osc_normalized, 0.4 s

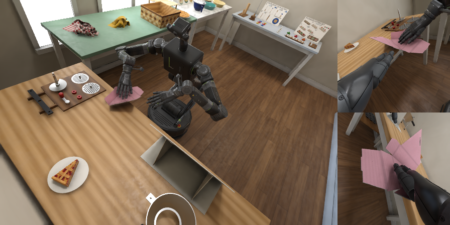R 544 -130 797, 25 -8 -96, 66 74 11, 30, tips 55 104 74, 27 144 97, 4 153 102, -18 145 98, -40 121 88. L 454 148 859, -8 -29 -96, -87 49 -8, 30, tips 56 -104 74, 27 -144 97, 4 -154 102, -18 -145 97, -39 -121 88. Base. Camera 1126 597 1676, -58 -32 -75, -64 75 18

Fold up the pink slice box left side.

[0.000, 0.000, 0.000, 0.000, 0.000, 0.000, 0.70, 0.000, 0.000, 0.000, 0.000, 0.000, 0.000, 0.000, 0.000, 0.000, 0.000, 0.000, 0.000, 0.003, -0.017, 0.016, 0.003, 0.002, 0.001, 0.000, 0.000, 0.000, -0.64, -0.074, 0.575, 0.301, -0.016, 0.196, 0.149, 0.013, 0.260, 0.139, 0.042, 0.628, -0.052, 0.092, 0.456, 0.012, 0.000, 0.000, 0.000]
